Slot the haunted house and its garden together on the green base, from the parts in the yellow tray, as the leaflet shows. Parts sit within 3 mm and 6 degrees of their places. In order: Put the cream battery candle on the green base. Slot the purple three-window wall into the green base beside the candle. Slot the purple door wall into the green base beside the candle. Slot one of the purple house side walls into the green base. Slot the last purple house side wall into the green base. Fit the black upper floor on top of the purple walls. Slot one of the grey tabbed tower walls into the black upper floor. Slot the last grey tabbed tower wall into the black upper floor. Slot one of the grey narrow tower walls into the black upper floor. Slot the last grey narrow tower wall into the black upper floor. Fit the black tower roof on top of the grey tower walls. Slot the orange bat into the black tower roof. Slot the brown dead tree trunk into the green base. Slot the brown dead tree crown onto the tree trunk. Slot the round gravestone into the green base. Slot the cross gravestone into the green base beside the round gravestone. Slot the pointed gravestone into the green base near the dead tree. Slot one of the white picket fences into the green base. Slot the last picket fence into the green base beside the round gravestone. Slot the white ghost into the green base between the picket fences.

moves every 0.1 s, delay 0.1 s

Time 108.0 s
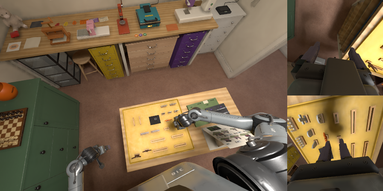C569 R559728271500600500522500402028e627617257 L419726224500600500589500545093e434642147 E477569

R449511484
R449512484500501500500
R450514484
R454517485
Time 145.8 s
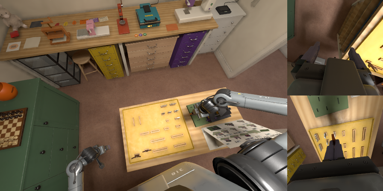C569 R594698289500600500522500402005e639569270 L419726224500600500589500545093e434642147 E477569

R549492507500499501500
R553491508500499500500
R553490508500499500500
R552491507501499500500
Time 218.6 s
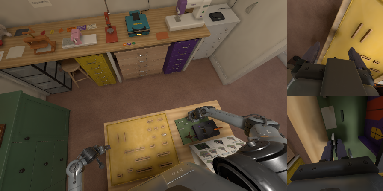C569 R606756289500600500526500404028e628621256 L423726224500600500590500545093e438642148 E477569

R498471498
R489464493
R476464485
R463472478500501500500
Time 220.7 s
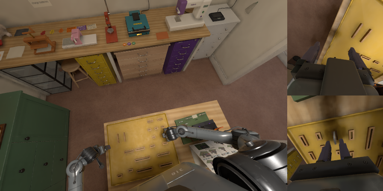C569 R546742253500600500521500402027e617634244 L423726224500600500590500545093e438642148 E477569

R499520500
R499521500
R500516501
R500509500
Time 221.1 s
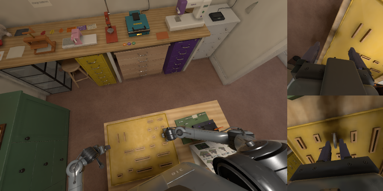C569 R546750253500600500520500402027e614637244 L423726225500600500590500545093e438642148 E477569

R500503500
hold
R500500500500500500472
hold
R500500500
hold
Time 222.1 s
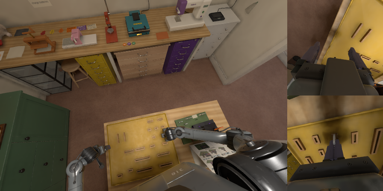C569 R546751253500600501520501402005e613637244 L423726224500600500590500545093e438642148 E477569

R500488500
R500474500
R503461502
R506453505e521484502
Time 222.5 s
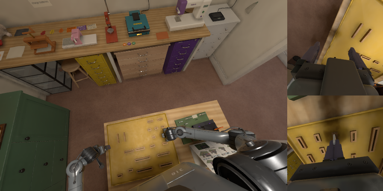C569 R546745253500600501520501402005e616635244 L423726224500600500590500545093e438642148 E477569

R515455514
R525463523499499500500
R534476529
R540488534
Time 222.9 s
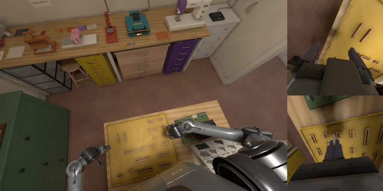C569 R552726258500600500520501402005e626627246 L423726224500600500590500545093e438642148 E477569

R542497536500499500500
R543501534500498500500
R545503530
R548503526500499500500
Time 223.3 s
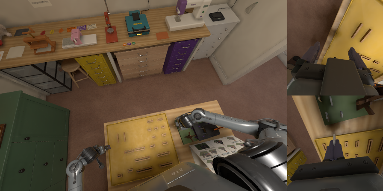C569 R570724273500600500522500402005e634615252 L423726224500600500590500545093e438642148 E477569

R551503522500498500500
R553503517
R553503512501499500500
R554504508501498500500
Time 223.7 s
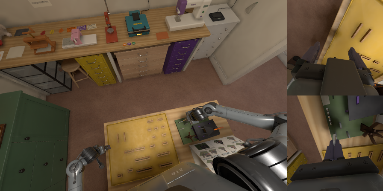C569 R592725283500600500524500403005e640603256 L423726224500600500590500545093e438642148 E477569

R553509505
R551515504500499500500
R543526503
R534535502
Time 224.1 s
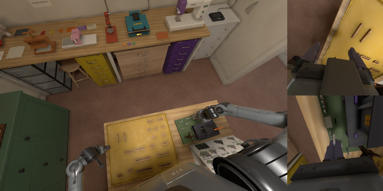C569 R618730286500600500526500404005e643597256 L423726224500600500590500545093e438642148 E477569

R520535500
R509529500
R503517501
R500508500
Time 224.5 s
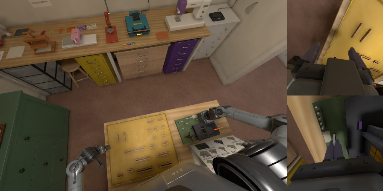C569 R626743286499600500526500404005e639607253 L423726224500600500590500545093e438642148 E477569

hold
R500501500
hold
hold
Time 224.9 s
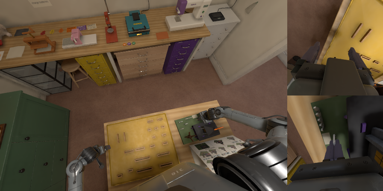C569 R626746286500600500526500404005e638609253 L423726224500600500590500545093e438642148 E477569

hold
R499502500
R499504500
R500504500
R500504500
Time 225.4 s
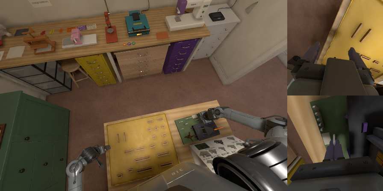C569 R626747286500600500526500403005e637610253 L423726224500600500590500545093e438642148 E477569

R500504500
R500504500
R500504500
R500504500
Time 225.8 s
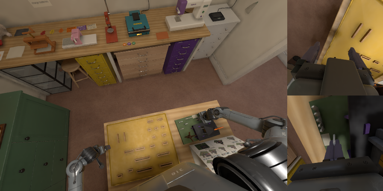C569 R626749286500600500526500403005e636612253 L423726225500600500590500545093e438642148 E477569

R500504500
R500504500
hold
hold
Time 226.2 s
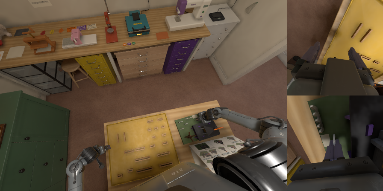C569 R626750286500600500526500403005e635613252 L423726224500600500590500545093e438642148 E477569

hold
R500500500500500500510
R500500500500500500509
hold
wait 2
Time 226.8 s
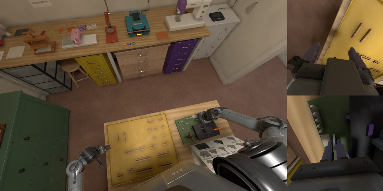C569 R626750286500600500526500404014e635614252 L423726224500600500590500545093e438642148 E477569

hold
R500494500
R500482500
R500470505
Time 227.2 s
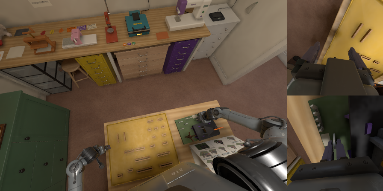C569 R625748286500600500526500403014e636613252 L422726224500600500590500545093e438642148 E477569

R498462514
R494460522500499500540
R492463528499500500540
R491466532499500500540
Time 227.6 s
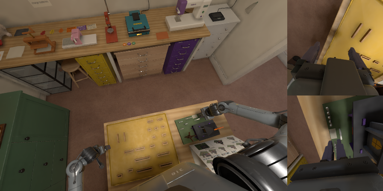C569 R624732293500600501527500404014e642600256 L423726225500600500590500545093e438642148 E477569

R490467535500500500540
R491471532500500500540
R492477526500500500540
R495485517500500500540
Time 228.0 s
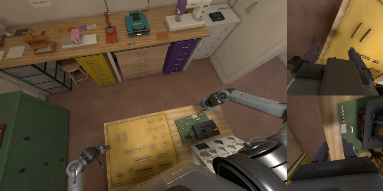C569 R620717309500600501527500404059e642592263 L423726225500600500590500545093e438642148 E477569

R498494507499500501534
hold
R500501500500500500500
hold
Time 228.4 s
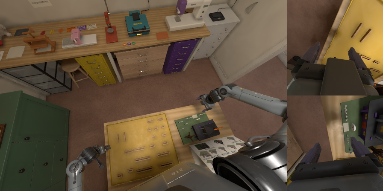C569 R619716310500600500527500404093e642592264 L423726224500600500590500545093e438642148 E477569

R500500500
hold
hold
hold
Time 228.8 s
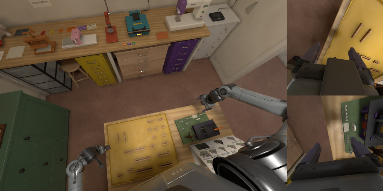C569 R619716311500600500527500404093e642592264 L423726224500600500590500545093e438642148 E477569

hold
hold
hold
hold
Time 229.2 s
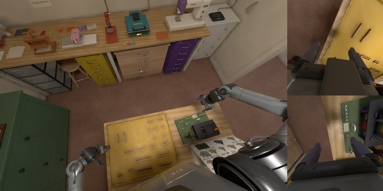C569 R619716310500600500527500404093e642592264 L423726224500600500590500545093e438642148 E477569

done
